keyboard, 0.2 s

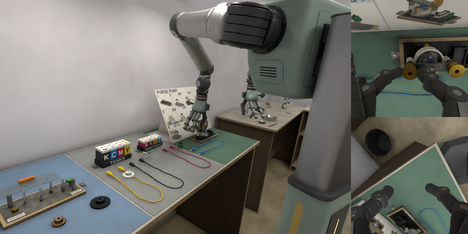R 453 280 1227, -1 100 1, 35 1 -94, 50, tips 0 -35 145, 23 103 129, 0 33 147, -23 101 131. L 153 340 1109, 0 100 1, 71 -1 70, 20, tips 0 20 145, 23 -89 140, 0 -17 146, -23 -78 145. Base. Camera 427, 2 26 97, 100 -7 0

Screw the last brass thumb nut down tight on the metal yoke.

L> e23 x15
